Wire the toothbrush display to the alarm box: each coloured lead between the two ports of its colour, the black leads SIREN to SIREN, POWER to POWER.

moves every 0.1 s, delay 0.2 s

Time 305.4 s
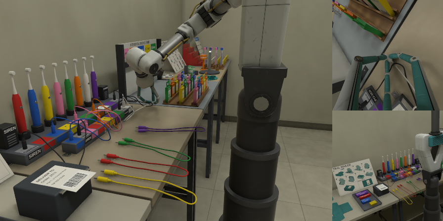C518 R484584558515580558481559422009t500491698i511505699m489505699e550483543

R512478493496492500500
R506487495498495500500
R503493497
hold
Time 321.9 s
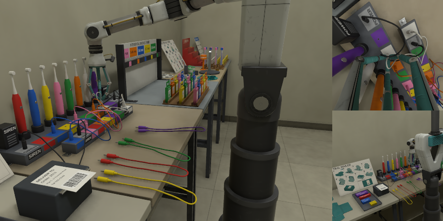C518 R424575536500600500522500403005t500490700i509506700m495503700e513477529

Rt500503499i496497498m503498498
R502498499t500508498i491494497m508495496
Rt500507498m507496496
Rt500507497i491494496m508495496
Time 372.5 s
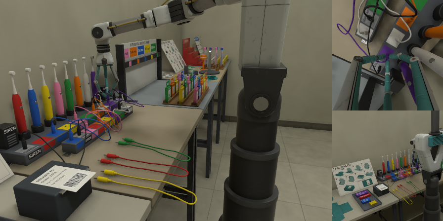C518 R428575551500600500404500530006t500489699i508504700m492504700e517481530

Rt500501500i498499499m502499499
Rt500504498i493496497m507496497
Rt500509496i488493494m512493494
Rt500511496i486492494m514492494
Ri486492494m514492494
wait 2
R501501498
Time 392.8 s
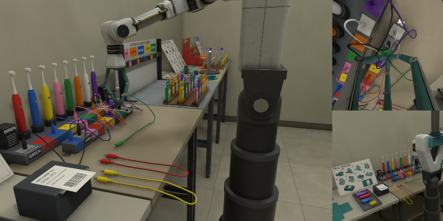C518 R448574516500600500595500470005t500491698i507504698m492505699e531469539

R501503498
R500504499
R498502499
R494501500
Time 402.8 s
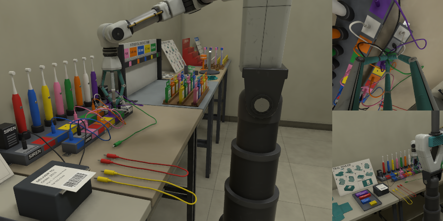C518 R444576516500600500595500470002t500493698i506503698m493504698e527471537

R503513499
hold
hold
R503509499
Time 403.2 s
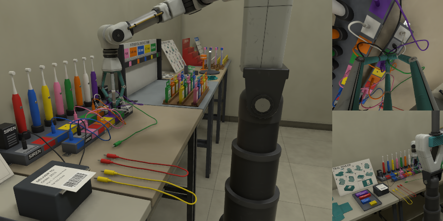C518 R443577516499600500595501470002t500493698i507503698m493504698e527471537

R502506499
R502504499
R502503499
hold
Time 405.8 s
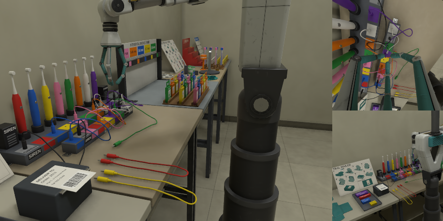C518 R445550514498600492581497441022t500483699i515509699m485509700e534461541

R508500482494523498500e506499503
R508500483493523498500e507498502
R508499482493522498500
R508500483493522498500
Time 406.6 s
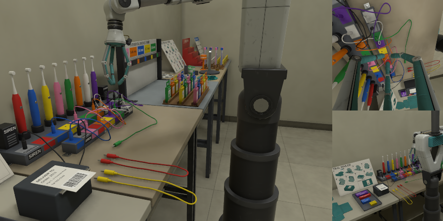C518 R449550501494597478535482408022t500483699i515509699m485509700e540462542

R508500482493522498500
R508500482493522497500
R508501481493522497500e511501503
R509501481493522496500
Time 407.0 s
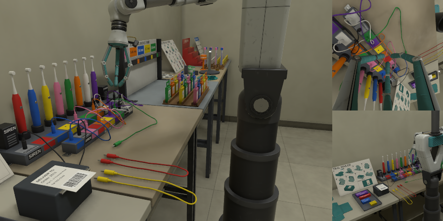C518 R452550495490596473509473404022t500483699i515509699m485509700e544463544

R509501480493522496500
R509501480492522495500
R509502479492521494500
R509502479491521494500
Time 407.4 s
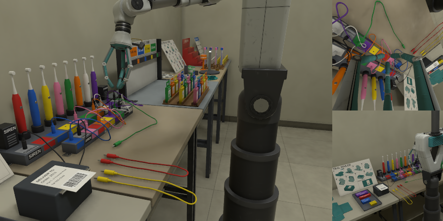C518 R454551489487594468485467407022t500483699i515509699m485509700e547463544

R509502479492521494500
R509502479491521494500
R509502480491521494500
R508504480491521494500
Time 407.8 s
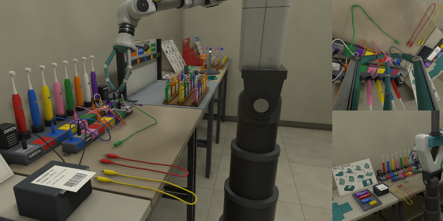C518 R457552482485592463460460418022t500483699i515509699m485509700e550465545

R508506481491520493500e507503501
R508511482491520493500e507504501
R507514485491520492500e506505501
R506519487491520491500e504506501
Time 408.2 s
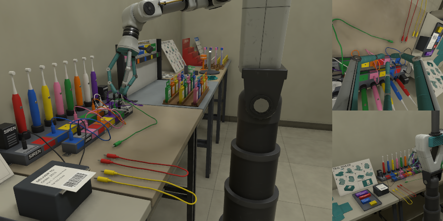C518 R459553475482588457438456435022t500483699i515509699m485509700e552466545

R505522490491519491500
R505524490490519491500
R505525491490519491500
R505525491490519491500
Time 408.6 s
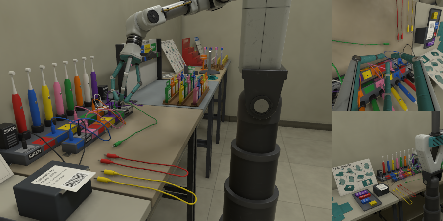C518 R460560471480585452420457457022t500483699i515509699m485509700e552469545

R505525491490519491500
R504524491491518492500
R504522492492517492500
R504517493494513494500
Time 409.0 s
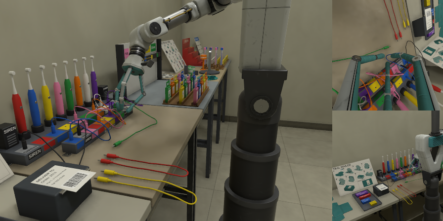C518 R462569467478581446409463482022t500483699i515509699m485509700e552473545

R503511495496509496500
R501505496
R501502498499502499500
hold
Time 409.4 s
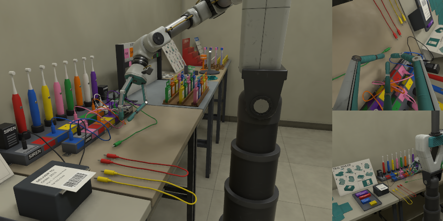C518 R463574466475579444405469498022t500483699i515509699m485509700e552475545

hold
hold
R500502495500501501500
R498507491500502501500
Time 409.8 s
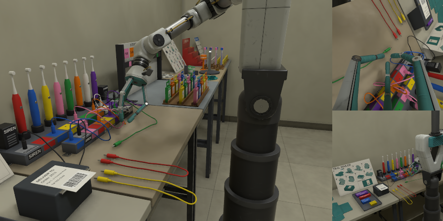C518 R463575465475579444405470500022t500483699i515509699m485509700e552475545

R496517483500504500500
R495524476501505500500
R494528472501506500500
R495526473500506501500
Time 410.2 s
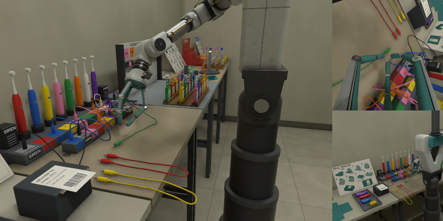C518 R461580461473579445405470503022t500483699i515509699m485509700e549479544

R496521479
R498516485500503501500
R498512490
R498510493500501500500e494505497
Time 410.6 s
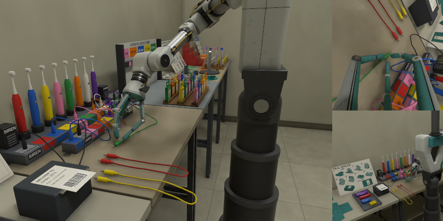C518 R459589454470579446405469508022t500483699i515509699m485509700e544486541

R499506496
R500503497
hold
Rt500502500i498498500m502498500
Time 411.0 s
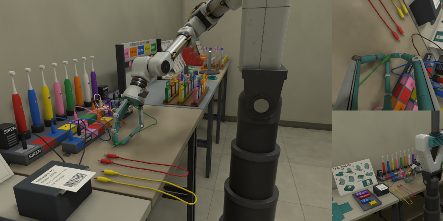C518 R458591453469579446405469509021t500484699i515509699m485509700e543488540

Rt500504500i496497500m504497500
Rm504497500
Rt500502500i496498499m504497499
Rt500504498i494497497m506495497
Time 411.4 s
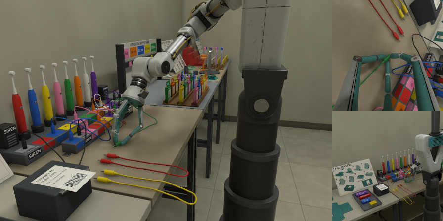C518 R458591453469579446405469509014t500487699i511506699m488507700e542488540

Rt500503499i496498499m505496498
Rt500504499
hold
hold
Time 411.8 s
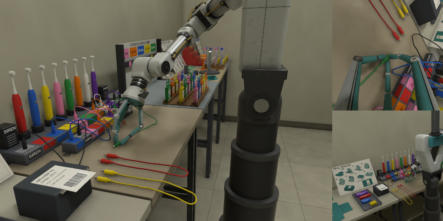C518 R458591453469579446405469509011t500487699i509505698m490507699e542488540

Rt500504499i497498499m505495498
R501499499t500505499i496497499m506494498
R501495499
R501491499501502500500
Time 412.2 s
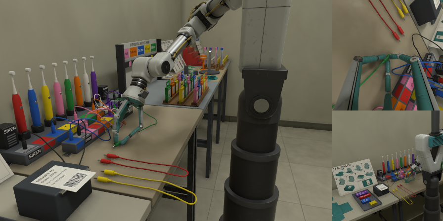C518 R458591453469579446405469509010t500488699i509505698m490507699e543488540

R502488499501506499500t500504499i499499500m503495498
R504489500502511499500t500503499i501501500
R505489501502516498500
R506488501503519498500i502501500m503495498
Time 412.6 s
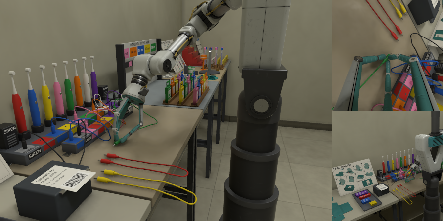C518 R459588453466580450406470516009t500488699i507504698m490507699e545488541

R506486502503522498500i499499499
R506486502503522498500t500504498
R505487502502523498500
R505487502502523498500t500504499i499500500
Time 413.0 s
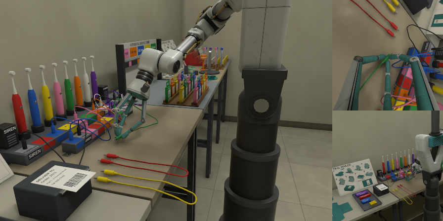C518 R460584455458582461411472536009t500488699i507504697m490507699e552493541

R505487501503523497500
R505487502503523497500e499507497
R503487502503523498500
R500489502502523500500
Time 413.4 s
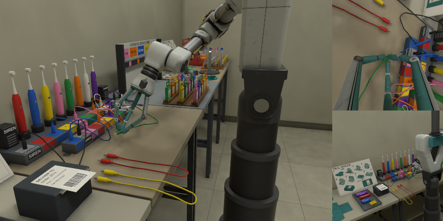C518 R461580457453585476423473558009t500488699i507504698m489507699e554497540

R495492502501522502500
R491495503500522504500
R488497503500522505500
R486499503500522506500
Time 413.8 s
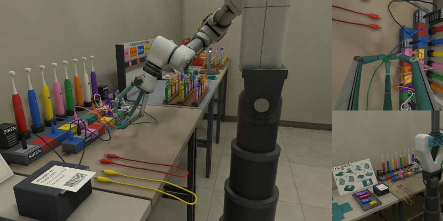C518 R459577460446584492444472578009t500488699i507504698m489507699e551502537

R486499502500522506500e488522487
R485499502500522507500e486521486
R485499503500522507500
R483499503500521506500
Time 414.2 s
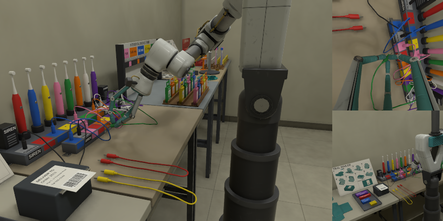C518 R454577462441581505465469589009t500488699i507504698m489507699e546510532

R475503506500517505500
R469506507500511503500
R470507508500506502500i500499500e486503493
R477505505
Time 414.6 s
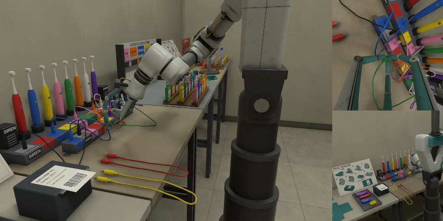C518 R446578465439577518487468594009t500488699i507504698m489507699e540517526

R487502502
Ri499500500m505496498
R499499500
hold
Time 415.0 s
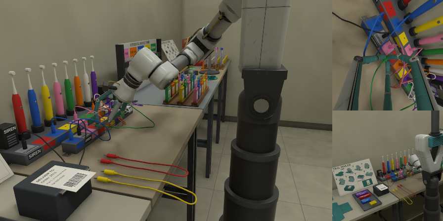C518 R439580467438577519489468594009t500488699i507504698m490507699e537517525

hold
hold
hold
R498501499t500506498i496498499m508494497
R496504500i495497498
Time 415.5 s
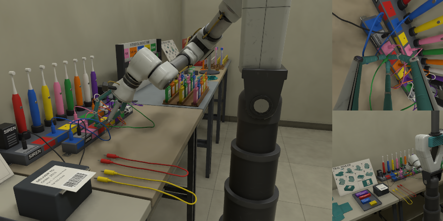C518 R439580467438576519489468594009t500488699i507504698m490507699e537517525

R496505500t500507498m508493497
R498505500t500506498m507493497
R500504499t500504499i499500500m504495498
R502504499t500499500i505503502m499498500
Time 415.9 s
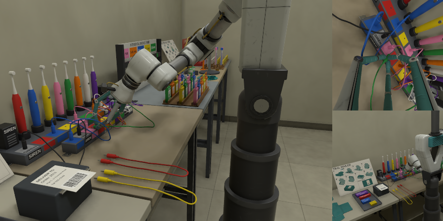C518 R438581467438577519489468594007t500489699i505503697m491507699e537518525

R502504498t500496500i508504502m496500500
R502504498501500500500t500496500i507504502m495501500
R503505498502500505500t500497500i505503501m495500500
R504504498503500510500m498500500
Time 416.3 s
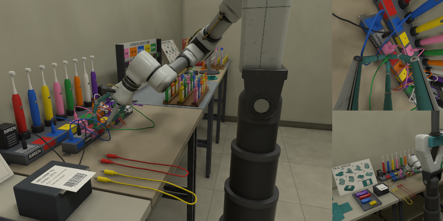C518 R438583467438576519489468594016t500485699i512507699m488508699e537518524

R505505498504500514500
R505504498504500514500m501500500
R503502498504500510500t500501500
Ri498499500
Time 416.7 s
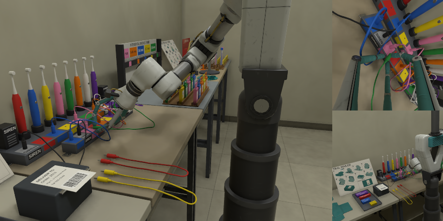C518 R439584467429567522494463593022t500483699i517509700m485508699e542522523

R501499498501500502500
Rt500502500i499500499m502499500
Rt500501500i497498499
Rt500505499i491495497m507496498
